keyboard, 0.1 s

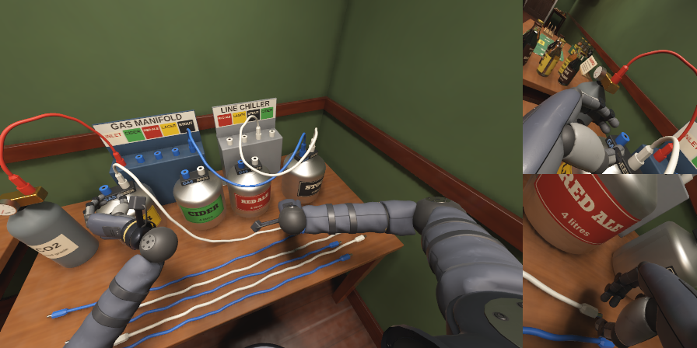R 98 613 412, 23 97 10, -12 -8 99, 23, tips 15 28 124, 23 65 126, 7 66 125, -10 40 66, -21 39 59. L -399 401 336, -45 17 88, 89 14 43, 23, tips 15 -28 124, 24 -66 125, 6 -65 125, -10 -40 66, -21 -39 59. Base. Camera 683, 0 68 74, 100 0 0

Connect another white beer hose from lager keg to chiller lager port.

R> f2 w2 q1
